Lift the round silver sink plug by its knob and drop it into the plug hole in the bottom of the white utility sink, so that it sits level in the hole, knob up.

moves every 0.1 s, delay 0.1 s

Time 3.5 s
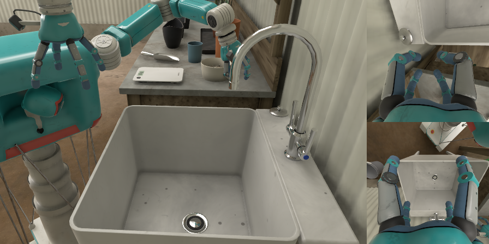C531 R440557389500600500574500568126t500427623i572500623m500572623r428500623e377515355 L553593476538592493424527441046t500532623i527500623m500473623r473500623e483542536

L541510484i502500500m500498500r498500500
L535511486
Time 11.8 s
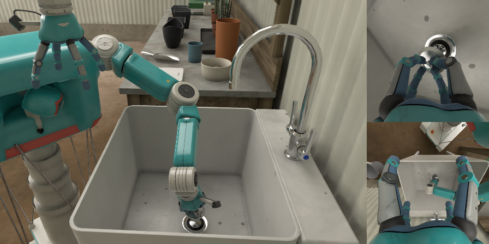C531 R440557389499600500574500568126t500427623i572500623m500572623r428500623e377515355 L510683408518592535533528410017t500515623i516500623m500485623r485500623e499605456

L500519499i493501497m500506497r505501498
L500513500i493501497m500506498r505501498
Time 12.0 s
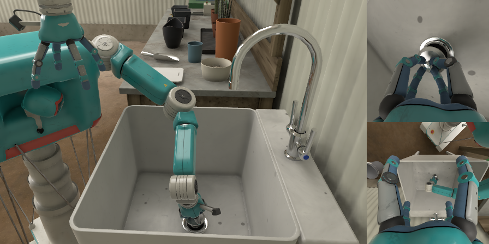C531 R440557389499600500574500568126t500427623i572500623m500572623r428500623e377515355 L511689407518592535533528410017t500515623i516500623m500485623r485500623e497608453

L500509500i493501497m500505498r505501498
L500507500i493501497r505501498
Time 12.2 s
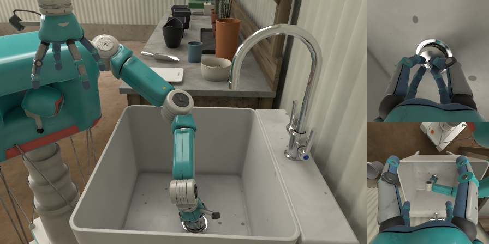C531 R440557389499600500574500568126t500427623i572500623m500572623r428500623e377515355 L511693407519592535534527410017t500515623i516500623m500485623r485500623e495610452

L499505500
L499505501
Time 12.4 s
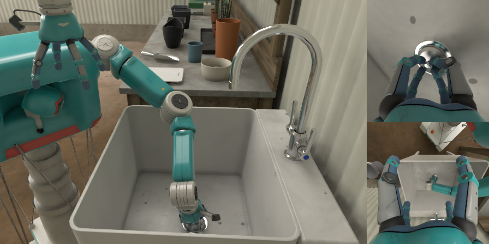C531 R440557389499600500574500568126t500427623i572500623m500572623r428500623e377515355 L511694407519592535534527410016t500514623i516500623m500485623r485500623e494611452

Li492501496m500508496r506501497
Lt500497499i491501496m500509496r506501497
